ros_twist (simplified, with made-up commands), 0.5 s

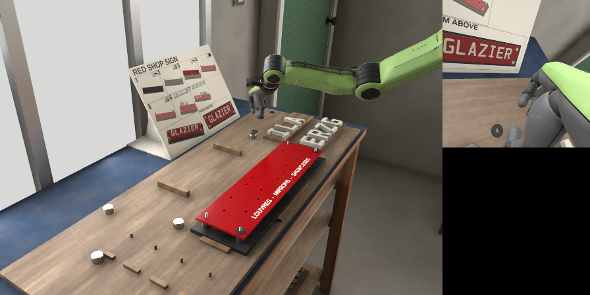R 507 -593 69, 0 0 -100, 1 -100 0, 18, tips 17 24 106, 17 70 108, 6 44 74, -10 40 66. Base. Camera 927 583 579, -22 -86 -45, -97 24 1

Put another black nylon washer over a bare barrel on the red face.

twist: {linear: {x: 0.002, y: 0.000, z: -0.122}, angular: {x: 0.00, y: -0.01, z: 0.22}}
gripper: {position: 0.018}
thumb: {thumb_x: 0.000, thumb_y: 0.000, thumb_z: 0.000}
index: {index_x: 0.000, index_y: 0.000, index_z: 0.000}
middle: {middle_x: 0.000, middle_y: 0.000, middle_z: 0.000}
ring: {ring_x: 0.000, ring_y: 0.000, ring_z: 0.000}
cmd_vel: {linear: {x: 0.000, y: 0.000}, angular: {z: 0.000}}
